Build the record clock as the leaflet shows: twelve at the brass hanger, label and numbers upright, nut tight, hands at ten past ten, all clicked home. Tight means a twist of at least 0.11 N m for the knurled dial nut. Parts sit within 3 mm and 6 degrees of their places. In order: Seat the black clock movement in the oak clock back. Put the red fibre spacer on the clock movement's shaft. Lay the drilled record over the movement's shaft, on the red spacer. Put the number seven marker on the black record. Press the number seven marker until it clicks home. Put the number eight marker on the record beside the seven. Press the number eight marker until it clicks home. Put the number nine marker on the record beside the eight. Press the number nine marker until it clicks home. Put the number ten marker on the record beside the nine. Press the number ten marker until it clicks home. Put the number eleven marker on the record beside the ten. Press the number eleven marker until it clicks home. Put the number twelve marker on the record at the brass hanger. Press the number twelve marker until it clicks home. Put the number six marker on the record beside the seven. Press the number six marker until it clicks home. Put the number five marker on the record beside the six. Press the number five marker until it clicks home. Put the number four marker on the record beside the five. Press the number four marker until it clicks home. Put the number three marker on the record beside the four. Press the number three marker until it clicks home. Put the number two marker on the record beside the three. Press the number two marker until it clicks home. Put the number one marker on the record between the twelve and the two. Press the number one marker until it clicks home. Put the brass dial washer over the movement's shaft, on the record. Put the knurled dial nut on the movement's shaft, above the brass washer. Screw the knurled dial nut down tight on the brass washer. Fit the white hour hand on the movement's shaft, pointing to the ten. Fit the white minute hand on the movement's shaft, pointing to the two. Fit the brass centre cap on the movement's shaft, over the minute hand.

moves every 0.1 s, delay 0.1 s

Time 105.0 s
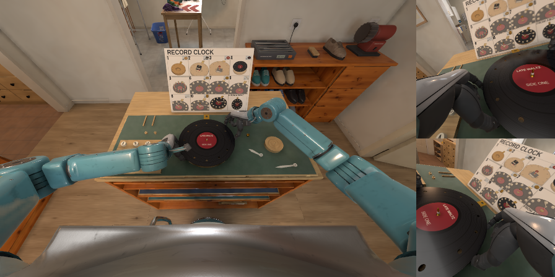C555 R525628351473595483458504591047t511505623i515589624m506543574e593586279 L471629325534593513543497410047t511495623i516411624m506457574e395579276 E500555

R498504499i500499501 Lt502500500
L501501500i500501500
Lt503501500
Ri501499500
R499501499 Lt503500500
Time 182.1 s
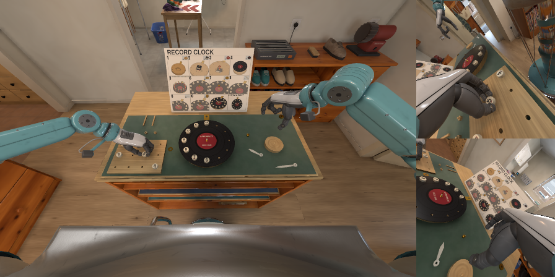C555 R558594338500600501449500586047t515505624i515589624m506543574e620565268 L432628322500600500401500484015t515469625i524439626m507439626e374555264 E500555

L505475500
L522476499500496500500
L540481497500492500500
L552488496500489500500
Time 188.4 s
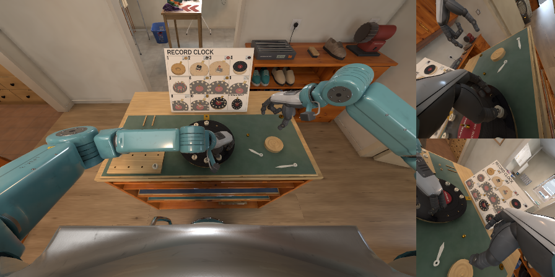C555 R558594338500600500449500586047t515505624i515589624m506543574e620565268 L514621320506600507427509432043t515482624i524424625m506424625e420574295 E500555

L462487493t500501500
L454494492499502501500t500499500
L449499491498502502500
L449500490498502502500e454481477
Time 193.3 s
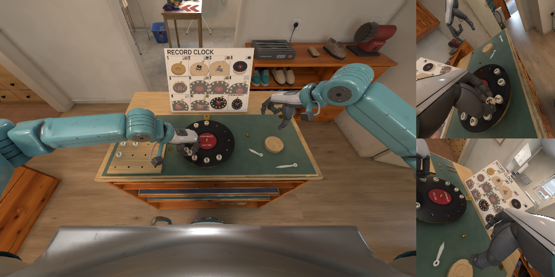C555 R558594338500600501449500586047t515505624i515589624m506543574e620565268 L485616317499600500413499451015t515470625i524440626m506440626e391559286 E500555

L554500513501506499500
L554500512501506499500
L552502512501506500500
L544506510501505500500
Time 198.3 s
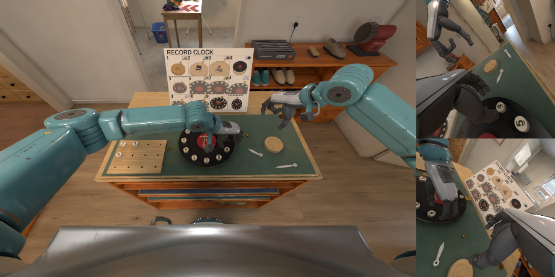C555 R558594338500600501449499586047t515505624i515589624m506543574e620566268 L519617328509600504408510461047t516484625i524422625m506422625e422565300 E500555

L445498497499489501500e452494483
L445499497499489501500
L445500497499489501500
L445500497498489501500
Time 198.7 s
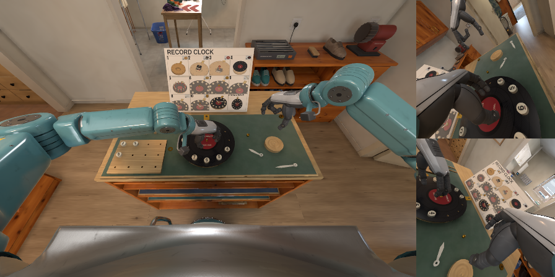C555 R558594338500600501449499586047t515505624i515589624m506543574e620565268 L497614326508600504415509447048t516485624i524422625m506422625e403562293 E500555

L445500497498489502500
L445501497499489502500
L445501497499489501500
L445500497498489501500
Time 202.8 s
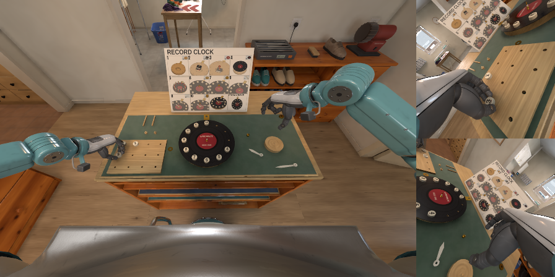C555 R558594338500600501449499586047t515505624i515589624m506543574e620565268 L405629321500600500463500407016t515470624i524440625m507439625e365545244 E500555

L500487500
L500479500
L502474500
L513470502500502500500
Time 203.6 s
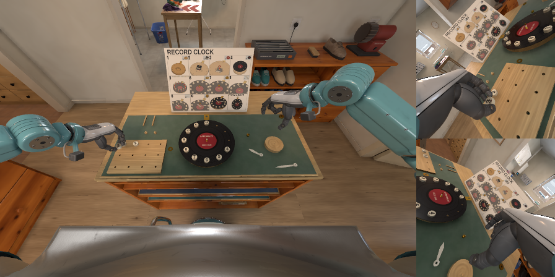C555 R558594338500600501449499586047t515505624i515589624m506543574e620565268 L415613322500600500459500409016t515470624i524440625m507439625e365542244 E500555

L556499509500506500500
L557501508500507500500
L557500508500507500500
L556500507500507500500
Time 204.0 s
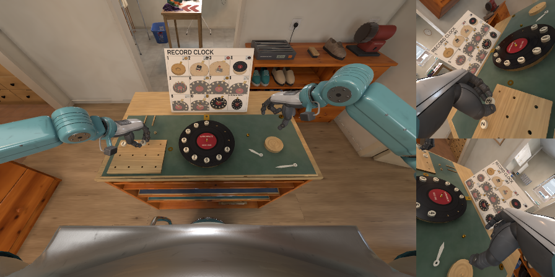C555 R558594338500600501449500586047t515505624i515589624m506543574e620566268 L439612326500600500451500413016t515470624i524440625m507439625e371549260 E500555

L556500508500506500500e529514542
L556500508500506499500
L556500508500507499500
L556500507500507500500
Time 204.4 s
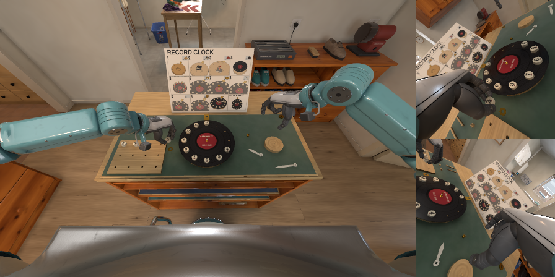C555 R558594338500600501449500586047t515505624i515589624m506543574e620566268 L463612329500600500443500418016t515470624i524440625m507439625e383556278 E500555

L557499508501507500500
L557499508501507500500e545506531
L556500508501506500500e546504528
L555500508500506500500t499496499m500503499e548503524
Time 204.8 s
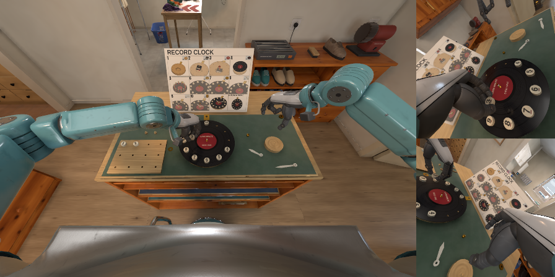C555 R558594338500600501449500586047t515505624i515589624m506543574e620566268 L487612333500600500435500424016t515470624i524440625m507439625e401561292 E500555

L556500508500506499500e549503520
L556502507500507499500
L553507506501506500500
L541514506501505500500
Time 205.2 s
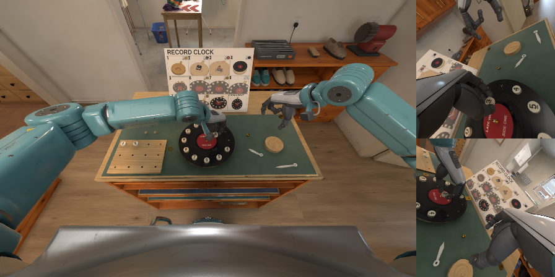C555 R558594338500600501449500586047t515505624i515589624m506543574e620565268 L510613336500600499428499430015t515470624i524440625m507439625e422562301 E500555

L527519504
L512518502500502499500
L503513500
L499507500
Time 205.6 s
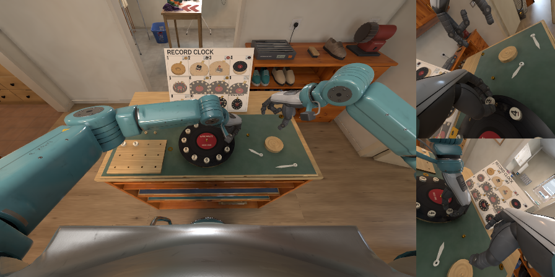C555 R558594338500600501449500586047t515505624i515589624m506543574e620565268 L523619338500600500425499434015t514470624i524440625m507439625e435565302 E500555

Lt500497500
hold
L500500500
hold
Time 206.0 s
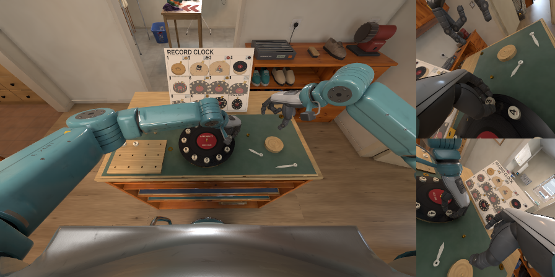C555 R558594338500600501449499586047t515505624i515589624m506543574e620565268 L523621338500600500424500435016t514470625i524440625m507439625e434566302 E500555

hold
hold
L501502499501498501500
L502504499501497501500
L502506499501498501500
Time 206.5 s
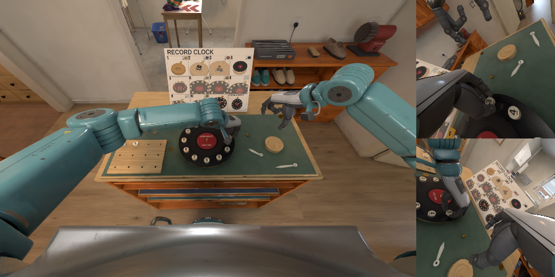C555 R558594338500600501449500586047t515505624i515589624m506543574e620565268 L523621338500600500425500434016t514470625i524440625m507439625e435566302 E500555

L500506500
L500507500
L500506500
L500504500
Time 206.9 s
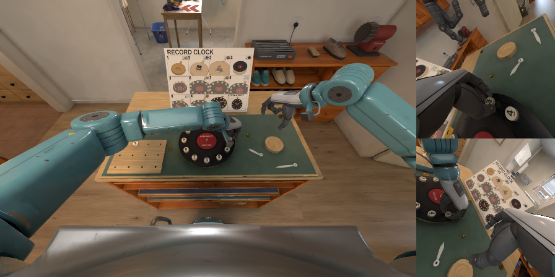C555 R558594338500600501449500586047t515505624i515589624m506543574e620565268 L524623337499600501426500432016t514470625i524440625m507439625e436568301 E500555

hold
hold
Lt500498499m500501499
Lt500501500i500500501m500501500
Li500499500m500499500
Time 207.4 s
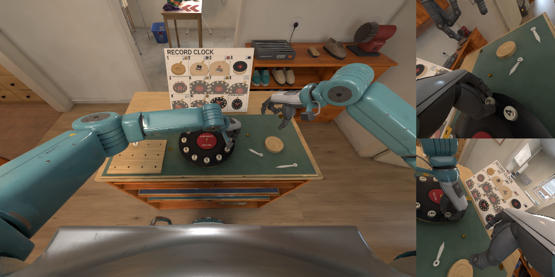C555 R558594338500600501449499586047t515505624i515589624m506543574e620565268 L524624338499600501426500432016t514470624i524440625m507439625e436568301 E500555

Lt500502500i500498500m500498500
Lt500502500i500497499m500497500
Lt500503500i500497500m500497500
Lt500504500i500494500m500494500
Lt501503500i500494501
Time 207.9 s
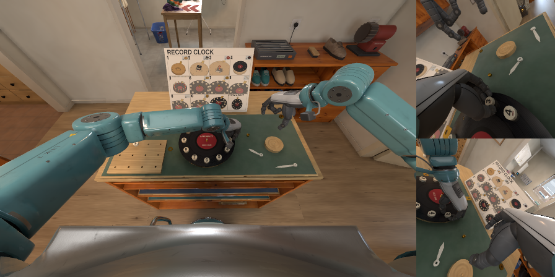C555 R558594338500600501449499586047t515505624i515589624m506543574e620565268 L523624337499600501426500432022t514473625i524437625m507436625e436568301 E500555

hold
Li500498500
L500496500
L500490500
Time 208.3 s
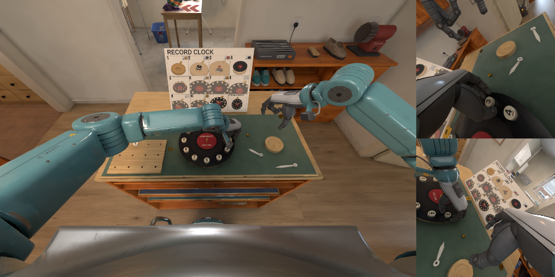C555 R558594338500600501449499586047t515505624i515589624m506543574e620565268 L523624337499600501426500432030t515476625i524431625m507431625e436568301 E500555

L502488504501500498500
L507491510504500494500
L508498512505500493500e500502499
L506506509504500495500
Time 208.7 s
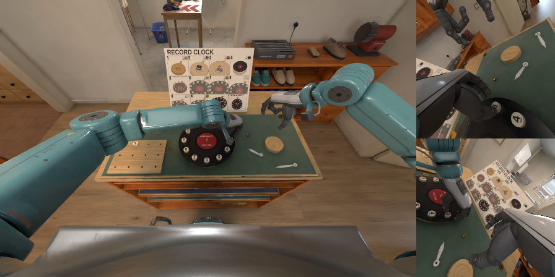C555 R558594338500600501449499586047t515505624i515589624m506543574e620565268 L526620340504600505426506433030t515476625i524431625m507431625e435567301 E500555

L503509505502500497500
L501511501
L499513501t501498500
L499513501t501497500
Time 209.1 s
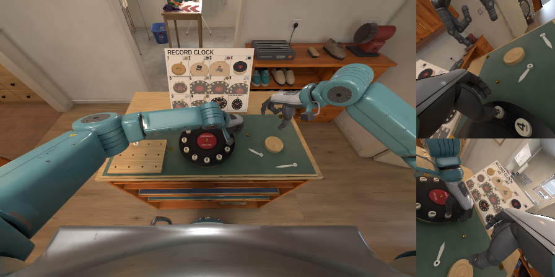C555 R558594338500600501449499586047t515505624i515589624m506543574e621566269 L527622343508599507427511433032t514478624i524431625m507431625e436568301 E500555

hold
Lt501496500
Lt502496500
L500508501t502503500i500494500m500493500
L500500501t502507500i500491500m500491500
L493491500501499499500t502508500
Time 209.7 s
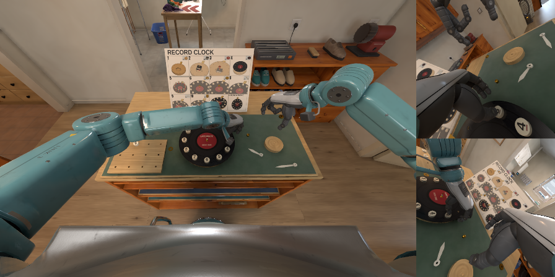C555 R558594338500600501449499586047t515505624i515589624m506543574e620566269 L527622343507600506427510433033t515478624i524429625m507429625e436568301 E500555

L480482498501497499500t501508500
L465481497500495500500t499503500
L454488497499493501500t499500500e459493495
L447495497498492501500e454494491
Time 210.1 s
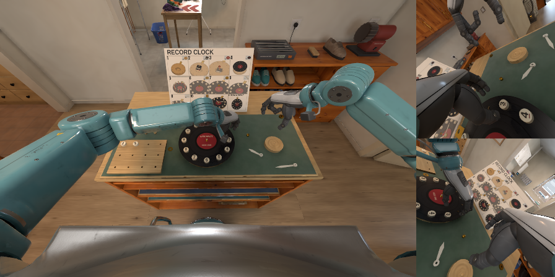C555 R558594338500600501449499586047t515505624i515589624m506543574e620565268 L519616342507599507429510430049t516486624i524422625m507422625e428567301 E500555

L445499497498492501500e454495487
L445500496498492501500e455496483
L445500496498492501500e457494480
L445501496498492501500e458493478
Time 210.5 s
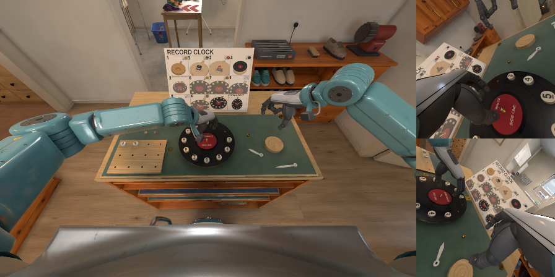C555 R558594338500600501449499586047t515505624i515589624m506543574e620565268 L496614340505600506438508422048t515485624i524422625m507422625e409564295 E500555

L445501497498492501500e460492476
L445500497498492501500e463491475
L445499497499492501500e465488473
L445500496499492501500
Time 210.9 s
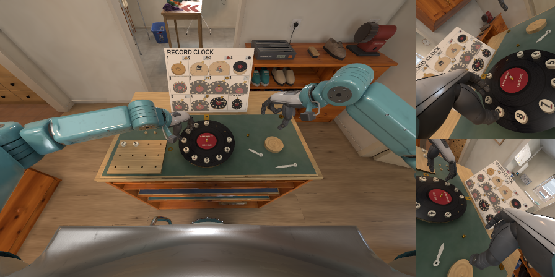C555 R558594338500600501449499586047t515505624i515589624m506543574e620565268 L473615339504600504448506415048t515485624i524422625m507422625e392561285 E500555

L445501496498492501500
L445501497498492501500
L445500497498492502500
L445500497498492502500
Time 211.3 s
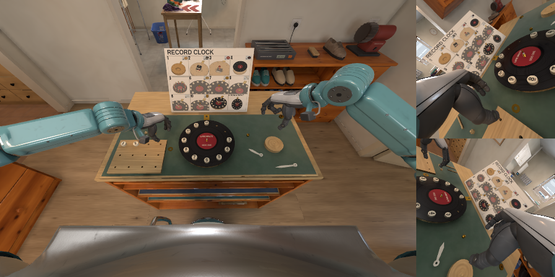C555 R558594338500600501449499586047t515505624i515589624m506543574e620565268 L449615337502600503458504409048t515485624i524422625m507422625e378556272 E500555

L445502497499491501500
L449506497499492501500
L456511497499494501500
L469515498499495501500
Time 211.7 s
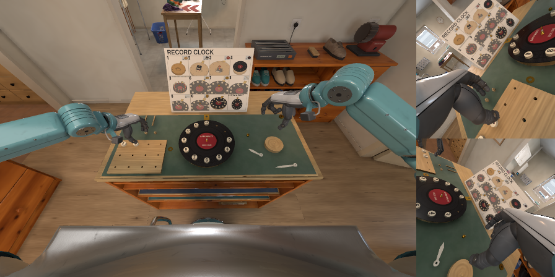C555 R558594338500600501449499586047t515505624i515589624m506543574e620565268 L427616335500600501469501405048t515485624i524422625m507422625e371551260 E500555

L485516499
L496512500
L500506500
hold
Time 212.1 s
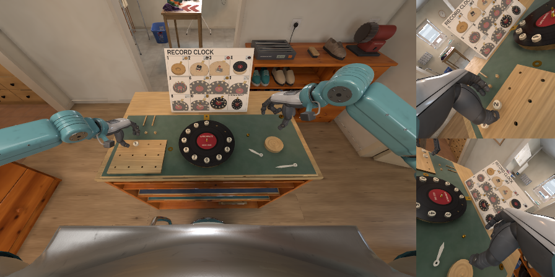C555 R558594338500600501449499586047t515505624i515589624m506543574e620565268 L418621335500600500473500404048t515485624i524422625m507422625e369551256 E500555

hold
hold
hold
L500508500t500495500i500505500m500505500
L500516501
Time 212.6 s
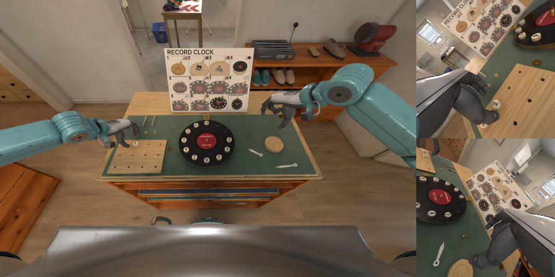C555 R558594338500600501449499586047t515505624i515589624m506543574e620565268 L418622335500600500473500404048t515485624i524422625m507422625e369551256 E500555

L500519501t500495500i500505500m500505500e503504506
L500515500t500496500i500505500m500505500
L500508500t500496500i500505500m500505500
Lt500496500i500505500m500505500
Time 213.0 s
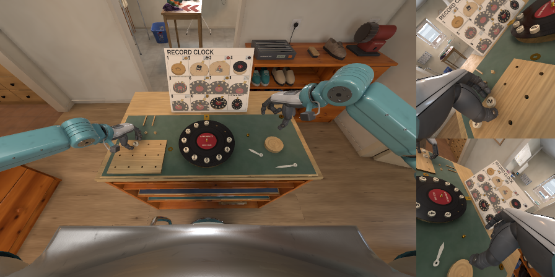C555 R558594338500600501449499586047t515505624i515589624m506543574e620565268 L418629335500600500473500404034t516479624i524429625m507429625e370553258 E500555

Lt499496500i500505500m500505500
L500500500t499496500i500505500m500505500
Lt500496500i500505500m500506500
Lt500495500i500505500m500506500
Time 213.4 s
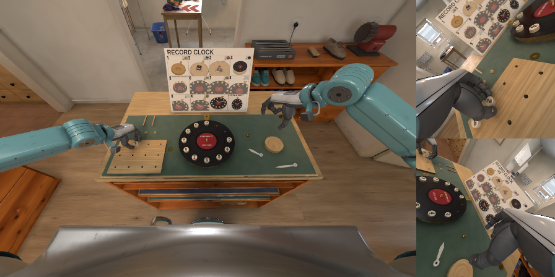C555 R558594338500600501449499586047t515505624i515589624m506543574e620565268 L418629335500600500473500404023t515474624i524436625m507436626e371553258 E500555

Lt500495500i500505500m500506500
Lt500495500i500505500m500503500
Lt500499500i500501500
Lt500495498i499502499m499503498
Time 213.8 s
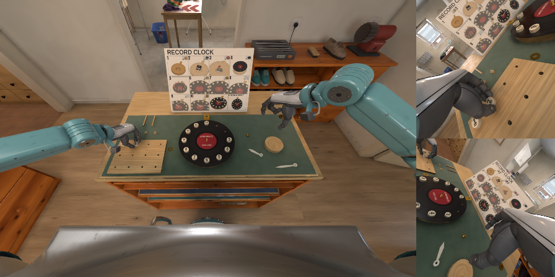C555 R558594338500600501449499586047t515505624i515589624m506543574e620565268 L418629335500600500473500404016t515471625i524440626m507440626e371553258 E500555

Lt500494498m499504498
hold
hold
L500494500
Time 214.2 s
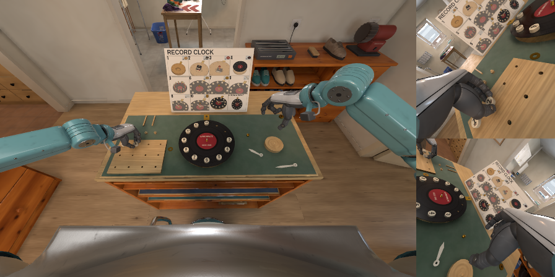C555 R558594338500600501449500586047t515505624i515589624m506543574e620565268 L418629335500600500473500404015t515470624i524440625m506440626e371553258 E500555

L500488500
L500480500
L502475500500501499500
L511470502500502499500
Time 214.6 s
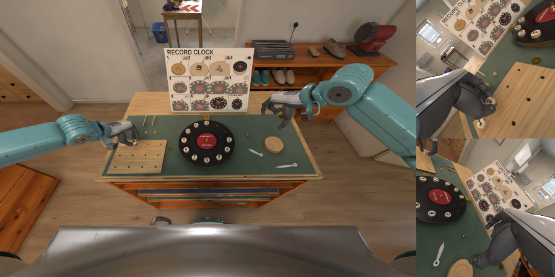C555 R558594338500600501449499586047t515505624i515589624m506543574e620565268 L418623335500600500473500404015t515470624i524440625m506440626e370551257 E500555

L523469504500504500500
L539478506500506500500
L549489507499508500500
L554496508499509500500
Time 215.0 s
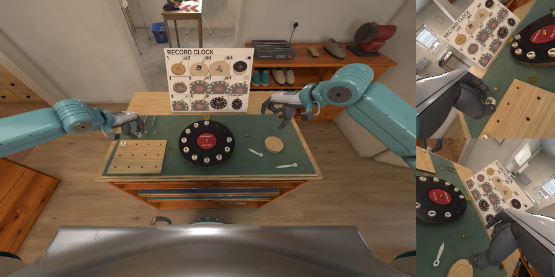C555 R558594338500600501449499586047t515505624i515589624m506543574e620565268 L430613337500600500467501406015t515470624i524440625m506440626e371550261 E500555

L554499508500509500500e523512535
L554500508501509500500e526509535
L554500508500509500500
L555500508500509500500
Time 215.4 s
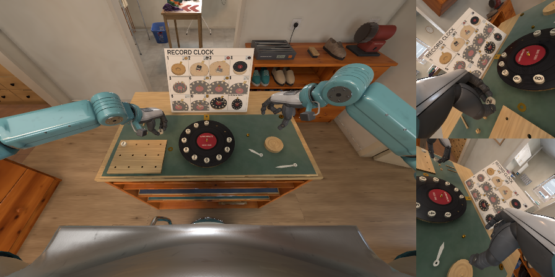C555 R558594338500600501449500586047t515505624i515589624m506543574e620566268 L453612340500600500454500411015t515470624i524440625m506440626e380555276 E500555

L555500508500509500500
L554500508501509500500
L554500508500509500500e538505528
L554500508500509499500e540502526
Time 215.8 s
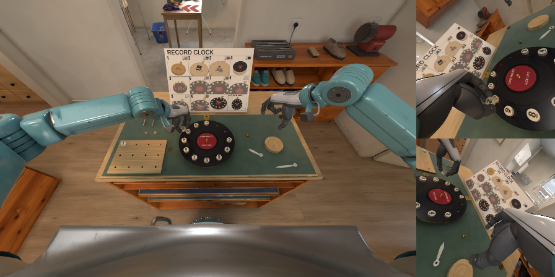C555 R558594338500600501449500586047t515505624i515589624m506543574e620566268 L476612344499600500443500418015t515470624i524440625m506440626e395559289 E500555

L554500508501509499500
L554500507501509500500
L554500508500509500500
L554502508500509500500
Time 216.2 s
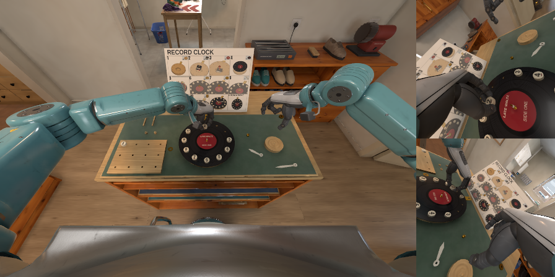C555 R558594338500600501449500586047t515505624i515589624m506543574e620565268 L499612347500600500433500426015t515470624i524440625m506440626e413560299 E500555

L551506508501508499500
L539514505501506499500e537504505
L524520503501504500500t499495499i500503499m500503499
L510517502
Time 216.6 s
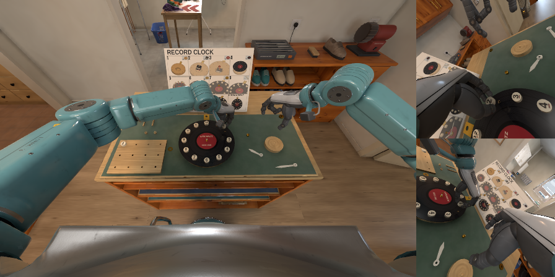C555 R558594338500600501449500586047t515505624i515589624m506543574e620565268 L518616350500600500425500434015t515470624i524440625m506440626e432561304 E500555

L503512501
L500506500500500499500
hold
L499500500
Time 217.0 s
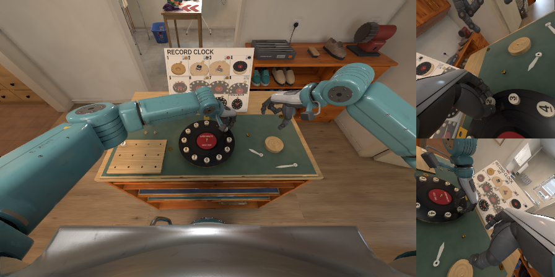C555 R558594338500600501449499586047t515505624i515589624m506543574e620565268 L520620350500600500425500434015t514470624i524440625m506440626e436563303 E500555

hold
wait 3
L501502500501501502500
L501504500502502503500
L501505500
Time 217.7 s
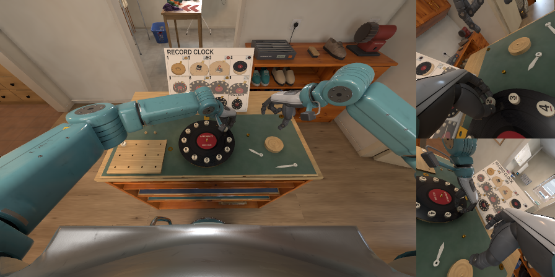C555 R558594338500600501449500586047t515505624i515589624m506543574e620565268 L520621350499600501424500435015t514470624i524440625m506440626e436563303 E500555

L501506500
L500507500
L500507500
hold
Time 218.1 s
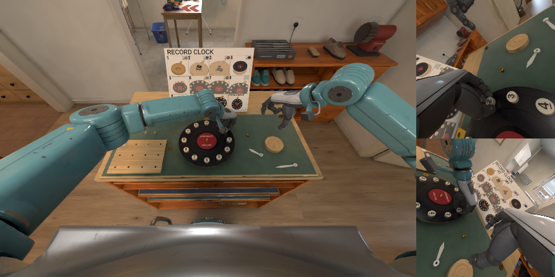C555 R558594338500600501449500586047t515505624i515589624m506543574e620565268 L520623350498600502423499436015t514470624i524440625m506440626e437564303 E500555

hold
hold
Lt501497500i500501500m500502500
Lt501500500i500501500m500501500
Lt500501500i500499500m500499500
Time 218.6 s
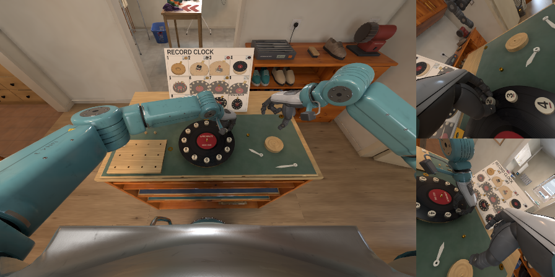C555 R558594338500600501449499586047t515505624i515589624m506543574e620565268 L520624350498600502423499436016t514471625i524440625m506440626e438564303 E500555

Lt500502500i500498500m500498500
Lt500502500i500497500m500497500
Lt500503500i500497500m500497500
Lt500505500i500493500m500492500
Lt500502500m500493499
hold
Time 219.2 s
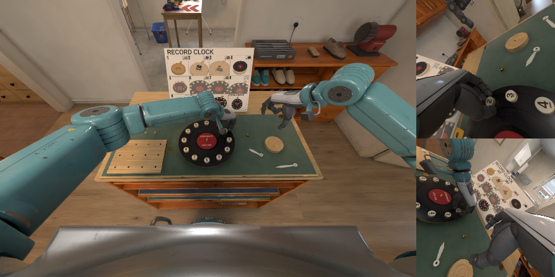C555 R558594338500600501449499586047t515505624i515589624m506543574e620565268 L520624350498600502423499436025t514475625i524435625m506435626e438565303 E500555

Lt501500500
Lt501500500
hold
L500497500
L500491500
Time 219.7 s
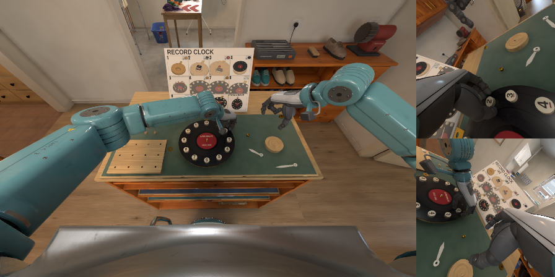C555 R558594338500600501449499586047t515505624i515589624m506543574e620565268 L520624350498600502423499436030t515476625i524431625m506430625e438565303 E500555

L503488503501500498500
L508491509503500493500
L509498512504500492500
L506506509503500494500
